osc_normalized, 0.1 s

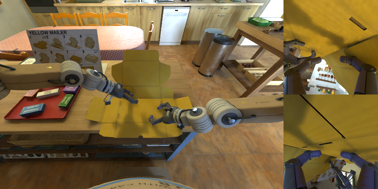R 403 -66 8, 54 55 -64, -76 64 -9, 46, tips 0 -31 130, 0 31 130. L 469 34 42, 15 -72 -67, 85 45 -28, 44, tips 0 30 130, 0 -30 131. Base. Head 0 48. Camera 102 -1 482, 67 0 -75, 0 -100 0

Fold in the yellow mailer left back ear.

[0.013, 0.004, 0.047, -0.152, -0.069, 0.125, 0.17, 0.000, 0.000, 0.000, 0.000, 0.000, 0.000, 0.004, 0.050, 0.141, 0.002, -0.008, -0.018, 0.30, 0.000, 0.000, 0.000, 0.000, 0.000, 0.000, 0.000, 0.000, 0.000, 0.000, 0.000]
